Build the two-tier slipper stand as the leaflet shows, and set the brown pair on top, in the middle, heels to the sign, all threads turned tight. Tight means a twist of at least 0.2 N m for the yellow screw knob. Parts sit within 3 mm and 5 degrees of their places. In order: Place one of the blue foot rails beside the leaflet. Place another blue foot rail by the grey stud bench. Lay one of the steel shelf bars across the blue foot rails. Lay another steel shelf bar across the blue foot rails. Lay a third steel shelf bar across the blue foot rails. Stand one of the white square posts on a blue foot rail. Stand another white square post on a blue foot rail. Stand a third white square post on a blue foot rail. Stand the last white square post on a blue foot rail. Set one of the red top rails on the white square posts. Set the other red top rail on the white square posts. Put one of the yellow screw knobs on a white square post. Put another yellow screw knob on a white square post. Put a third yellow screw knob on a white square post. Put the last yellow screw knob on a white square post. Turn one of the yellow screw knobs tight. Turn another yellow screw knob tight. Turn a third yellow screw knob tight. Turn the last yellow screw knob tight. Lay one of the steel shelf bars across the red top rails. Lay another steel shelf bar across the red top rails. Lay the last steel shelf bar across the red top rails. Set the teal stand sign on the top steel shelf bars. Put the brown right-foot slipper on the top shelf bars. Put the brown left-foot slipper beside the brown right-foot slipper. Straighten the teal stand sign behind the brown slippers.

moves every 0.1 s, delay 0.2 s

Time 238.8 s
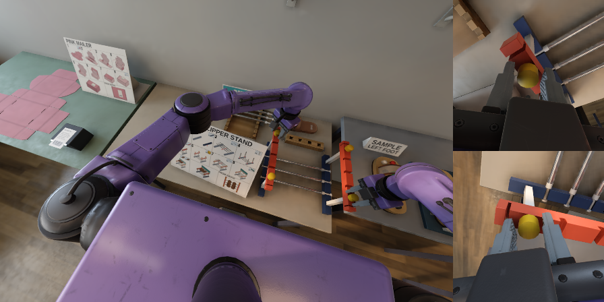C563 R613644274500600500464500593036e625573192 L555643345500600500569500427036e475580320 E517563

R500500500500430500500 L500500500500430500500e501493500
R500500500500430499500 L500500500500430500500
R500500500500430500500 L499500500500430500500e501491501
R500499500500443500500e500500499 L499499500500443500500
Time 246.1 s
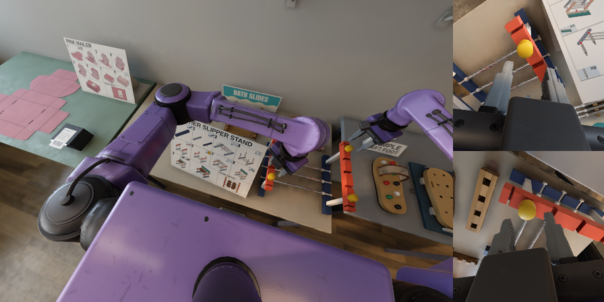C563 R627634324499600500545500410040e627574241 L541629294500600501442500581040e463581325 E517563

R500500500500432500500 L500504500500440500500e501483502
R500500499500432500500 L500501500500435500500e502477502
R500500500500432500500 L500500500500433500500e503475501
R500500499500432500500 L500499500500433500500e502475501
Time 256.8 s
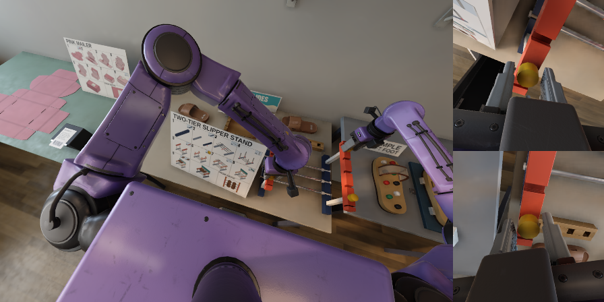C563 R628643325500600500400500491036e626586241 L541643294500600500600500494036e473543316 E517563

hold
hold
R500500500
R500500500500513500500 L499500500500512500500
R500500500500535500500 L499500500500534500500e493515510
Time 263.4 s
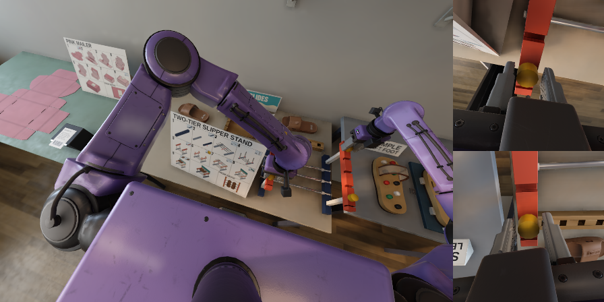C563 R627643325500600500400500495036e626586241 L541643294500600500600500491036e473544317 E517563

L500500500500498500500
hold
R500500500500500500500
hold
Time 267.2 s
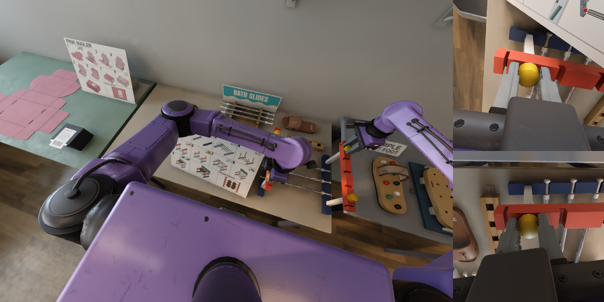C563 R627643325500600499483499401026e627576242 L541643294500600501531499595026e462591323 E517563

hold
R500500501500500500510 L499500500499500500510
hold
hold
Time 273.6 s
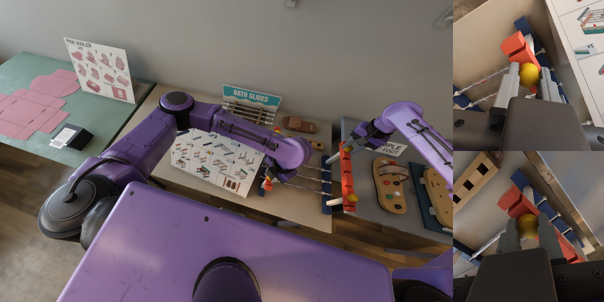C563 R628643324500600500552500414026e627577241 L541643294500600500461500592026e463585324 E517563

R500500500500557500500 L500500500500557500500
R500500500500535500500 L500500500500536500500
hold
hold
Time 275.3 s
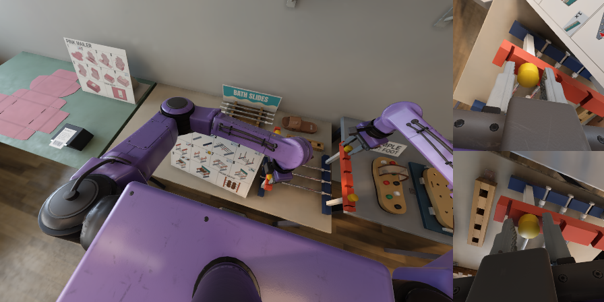C563 R627644325500600500543500410036e627578241 L541644294500600500471500596036e463587324 E517563

R500499500500430500500e499506499 L500500500500430500500e502482503
R500499500500430500500 L500500499500431500500
R500500500500430500500 L500500499500431500500e504481501
R500500500500430500500 L500499500500430500500
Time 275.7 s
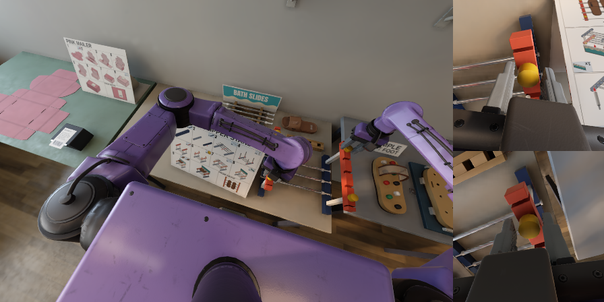C563 R628643325500600500595500470036e627579241 L541644294500600500410500543036e464580325 E517563

R499500500500430500500e499506499 L500500500500430500500e504481501
R499500500500430500500 L500500500500430500500
R499500500500430500500 L500500500500430500500e504480499
R500500500501430500500 L500500500500430500500e505479498
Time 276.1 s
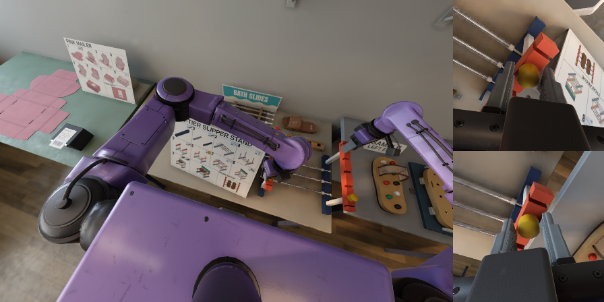C563 R627644325500600500586500551036e627581241 L541644294500600500407500462036e465572325 E517563

R500500500501430500500 L500500500500430500500
R500500500500430499500e499506499 L500499500500430500500e504478497
R500499500500430499500 L499499500499430500500
R500500500500430500500 L499500500499431500500e504480496
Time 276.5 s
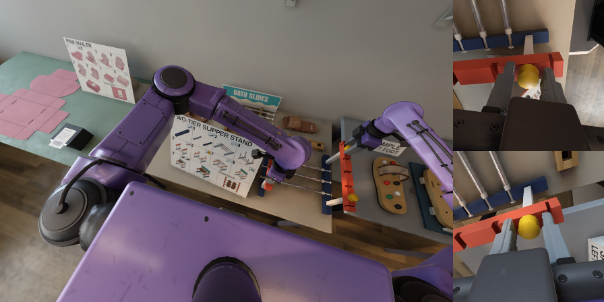C563 R627643325500600500521500598036e626582241 L541643294500600501465500406036e467564324 E517563

R500500500500431500500e499506499 L500500500500431500500
R500500500500431500500 L500500500500430500500
R500500499500430500500 L500499500500430500500e508475491
R500500500500430500500e498507499 L500499500500430500500
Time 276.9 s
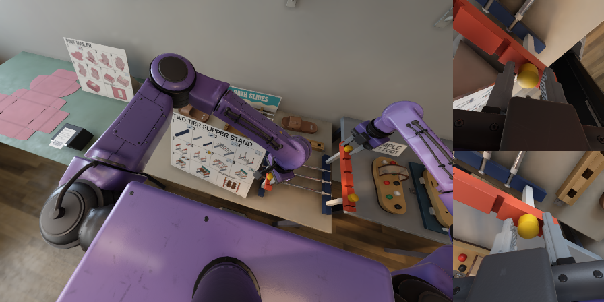C563 R627643325500600500442500582036e626584241 L541644294500600500546500411036e469556322 E517563

R500500500500430500500 L500500499500430500500
R500500500500434500500 L500500500500434500500e508476488
R500500500501453500500 L500500500500453500500
hold
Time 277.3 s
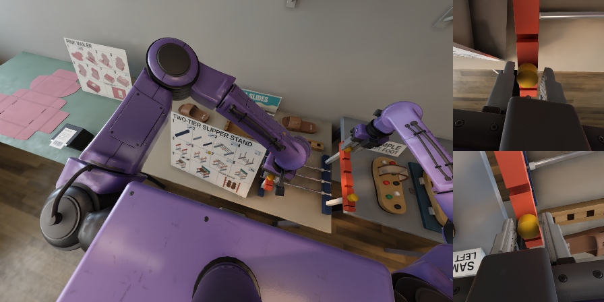C563 R628644325500600500401500513036e626586241 L541644294500600500596500473036e472548318 E517563

R499500500500492500500
hold
hold
R500500500500500500500
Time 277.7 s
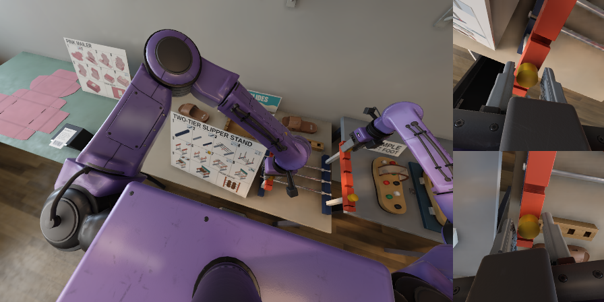C563 R627644325500600500400500491036e626587241 L541644294500600500600500494036e473546317 E517563

hold
hold
R500499500500500500481 L500499500500500500481
hold
hold
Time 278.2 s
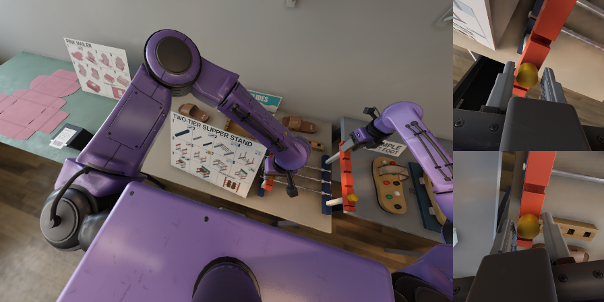C563 R628644325500600500400500491026e626587241 L541644294500600500600500494026e473546317 E517563

L499500500
R499500500500512500500 L499500500500512500500
R499500500500534500500 L499500500500534500500e494513508
R500500500500554500500 L499500500500554500500
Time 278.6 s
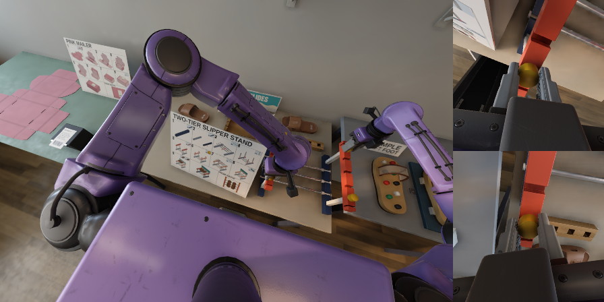C563 R627644325500600500400500499026e625586241 L541644294500600500599500487026e473546317 E517563

R500500500500565500500e501496499 L500500500500565500500e490526513
R500500500500569500500 L500500500500568500500
R500500500500570500500e501497500 L500500500500569500500e491528511
R500500500500570500500 L500500500500570500500
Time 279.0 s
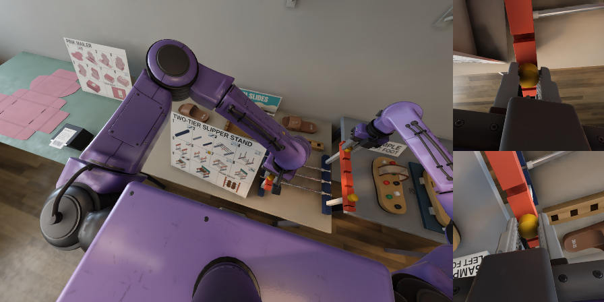C563 R628644325500600500419500559026e626585241 L541644294500600500571500430026e470553321 E517563

R500500500500570500500 L500500500500570500500e492526508
R499500500500570500500e501495499 L500500500500570499500
R499500500500570500500 L500501500500569499500
R499501500500569501500e500498500 L500501500500569499500e493524503
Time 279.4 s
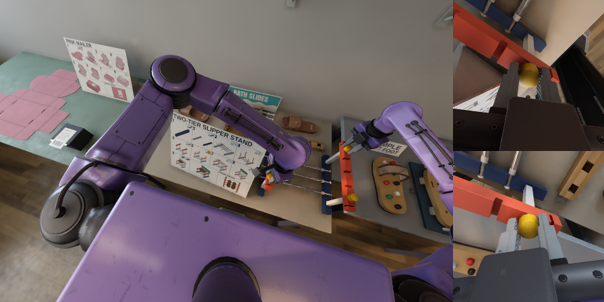C563 R628644325500600500489500599026e626583241 L541644294500600500496500400026e467562324 E517563

R500501500500569501500 L500501500500569500500
R500501500500570501500 L500501500500570500500e496523502
R500501500500570500500 L500501500500570499500e494523502
R500501500500570500500 L500501500500570499500e494526501
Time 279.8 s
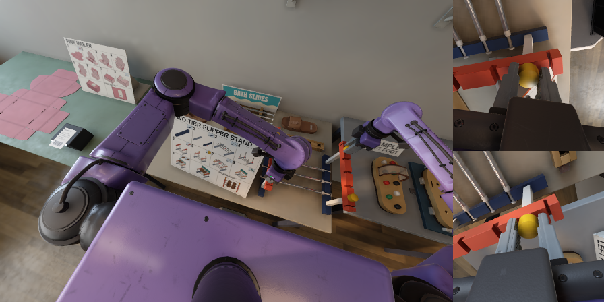C563 R628644325500600500566500575026e627582241 L541644294500600500424500435026e466570325 E517563

R499501500500569500500 L500502500500569499500
R500502500500570501500e501497500 L500502500500569500500e495523499
R500502500501570501500 L500502500500570500500
R500502500501570501500e500499500 L500502500500570500500e495523499
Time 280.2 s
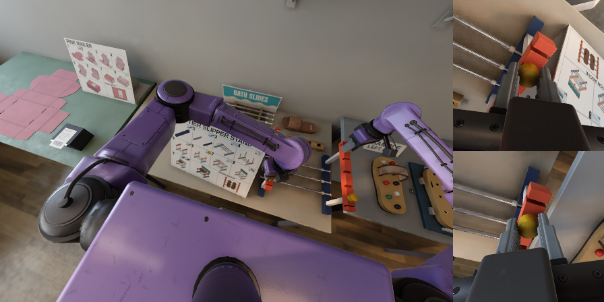C563 R628644325501600500600499503026e627580241 L541644294500600500401500512026e464577325 E517563

R499502501500569501500 L500502500499570500500
R499502501500569501500 L500502500499569500500e496522497
R500502501500570501500 L500503500499569500500e497523496
R500503500500570500500 L500503500499570500500
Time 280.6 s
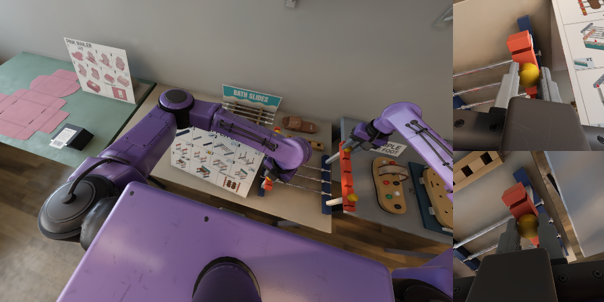C563 R628644325500600500562500422026e627578242 L541644294500600501450500587026e463584325 E517563

R500503500501570500500e500497500 L500503500499570500500e497522495
R500503500501564500500 L500503500499564500500
R500503500501554501500 L500503500499554500500e498518495
R500503501500545501500 L500503500500545500500
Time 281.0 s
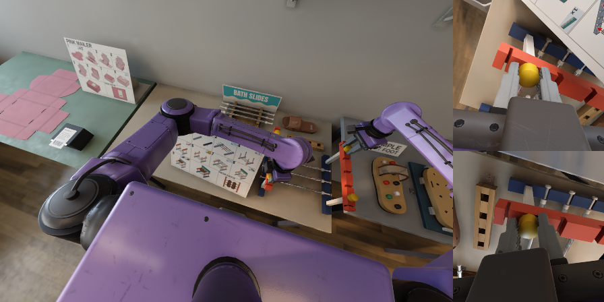C563 R628644325501600500496500400026e627577242 L541644294500600501519499598026e462591323 E517563

R500503501500540500500 L500503500500540500500e499513496
R500503500500532500500 L500503500499532500500
hold
R500502500500509500500 L500503500500509501500
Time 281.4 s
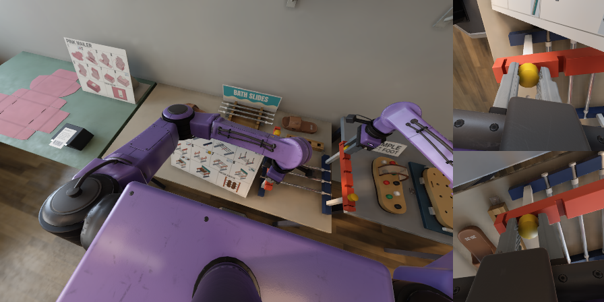C563 R628644325500600500449500414026e627575242 L541644294501600500563499578026e462594322 E517563

L500503500500503501500
hold
hold
R500502500500504500500
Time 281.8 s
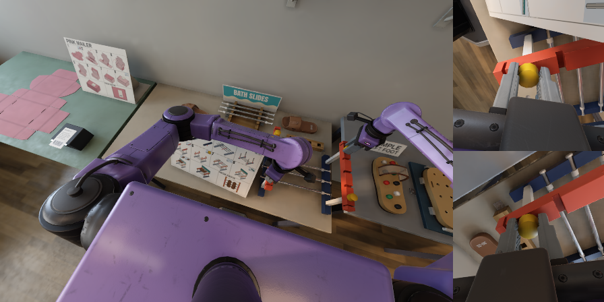C563 R628644325500600500443500418026e627575242 L541644294500600500568500573026e462595322 E517563

R500502500500507500500
R500502500500507501500
hold
hold
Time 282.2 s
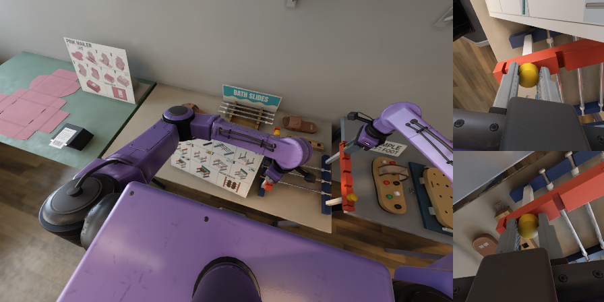C563 R628644325500600500439501421026e627575242 L541644294500600500568500573026e462595322 E517563

hold
L500502500500500500500
R501501500499500500500 L500501500500499500500
hold
R500501500500500500514 L500501500500499500514
R500501500
hold
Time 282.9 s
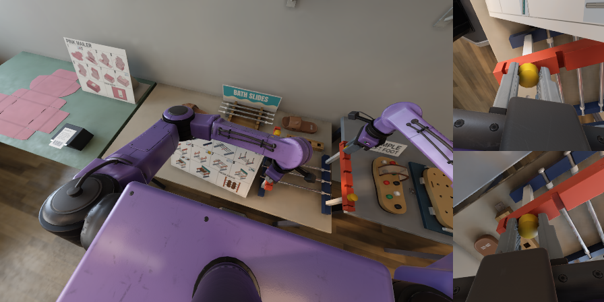C563 R628644325500600500438500422030e627575242 L541644294500600500568500573037e462595322 E517563

hold
R500498500 L499498500
R500489500 L499490500
R500479499500498500500e501497497 L499480500e502489503
R498471495500492500500 L500467500e503481505
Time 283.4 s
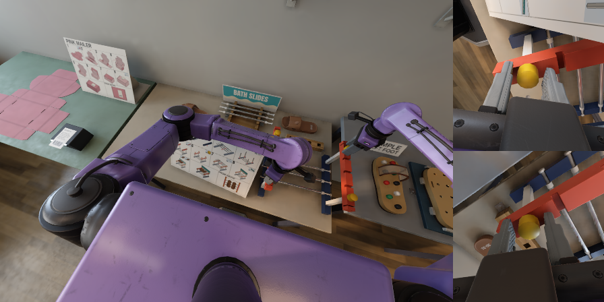C563 R627644325500600500438500422040e627575242 L541644294500600500568500574040e462594322 E517563

R496468489499486500500 L500458500e505473506
R493468482500481500500 L500456499500501500500e506469506
R491470477500479500500 L500461499e504472505
R490474473500478500500 L500474499
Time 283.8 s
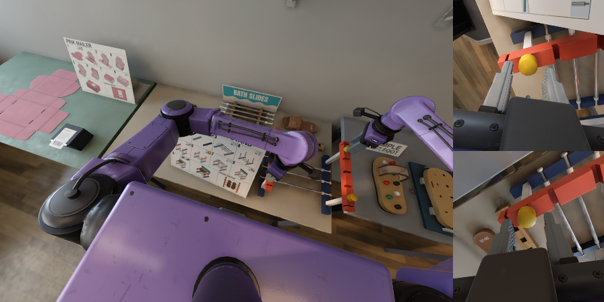C563 R627635322500600500446500416040e628572238 L541633294500600500568499574040e463586324 E517563

R489476471499478500500
R489478470499478500500
R488480469499478500500
R488481468500478500500 L499500500
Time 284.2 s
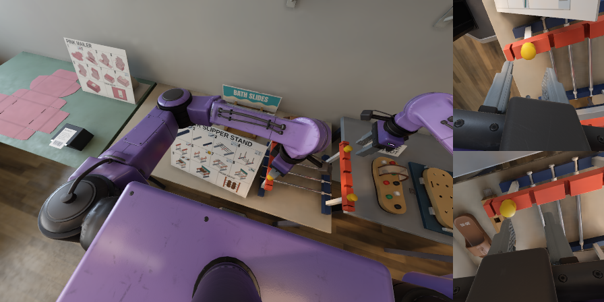C563 R623625314500600501469501405040e630570228 L541624294500600500568500573040e464581325 E517563

R487482467499478500500
R487482466499478500500
R487483466499478500500
R487484466499477500500
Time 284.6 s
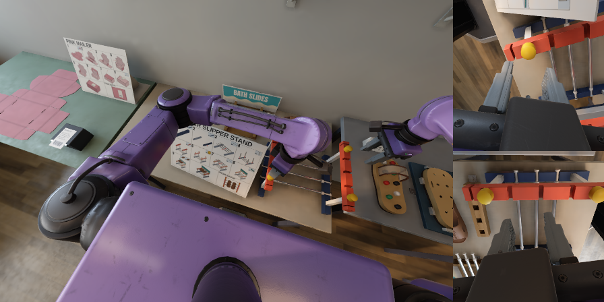C563 R619619303500600501495501400040e630569218 L541624294500600500568500573040e464581325 E517563

R487485467499478500500
R488486467499478501500
R489487470500480501500
R492491479500486501500
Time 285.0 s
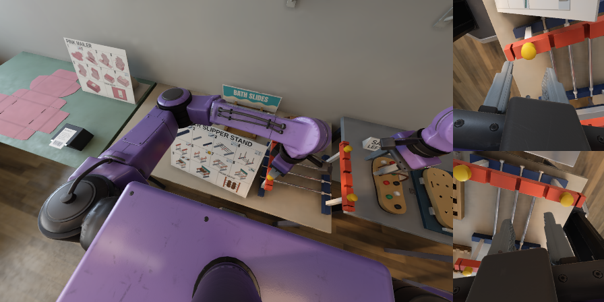C563 R615613291501600500521500402040e629569208 L541624294500600500568500573040e464581325 E517563

R495495489
R498499496499498500500
hold
hold
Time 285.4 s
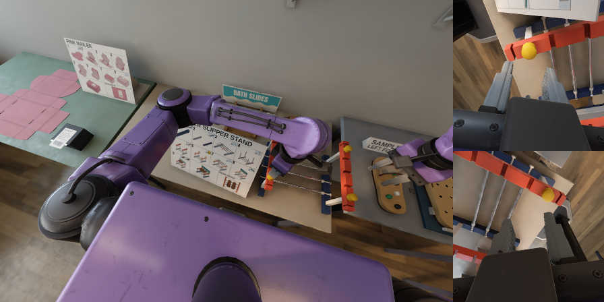C563 R612610284500600501536501407040e628569203 L541624294500600500568500573040e464581325 E517563

hold
B505500500
B517500500
B532500501
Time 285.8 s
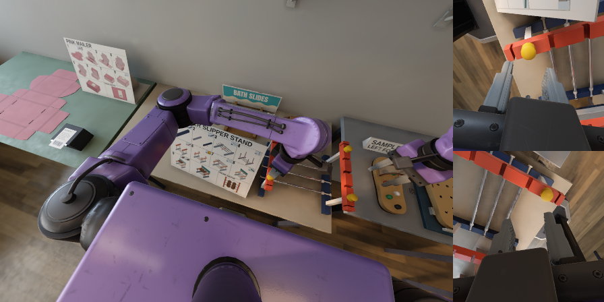C563 R612610284500600500536500407040e628569203 L541624294500600500568500573040e464581325 E517563

B541500501
L502502507 B541500501
B530500501
B513500499
